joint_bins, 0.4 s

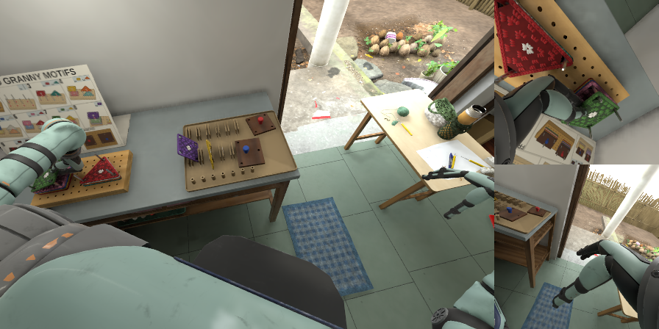R joints 20 22 32 108 110 -138 42, 421 -337 175, -15 40 -91, 94 34 0, 81, tips 13 -10 103, 18 89 104, 3 90 105. L joints -16 67 9 81 67 -101 -32, 174 741 83, -52 80 -30, -25 19 95, 2, tips 12 -30 105, 17 -44 106, 3 -46 106. Torso joints 285. Base. Head 20 54. Camera 102 26 618, 48 20 -85, 34 -94 -3

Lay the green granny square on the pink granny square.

128 128 128 128 128 128 128 255 128 128 128 128 128 128 128 128 128 121 129 145 124 150 138 108 15 126 138 130 128 125 129 128 125 129 128 128 128 128 128 128
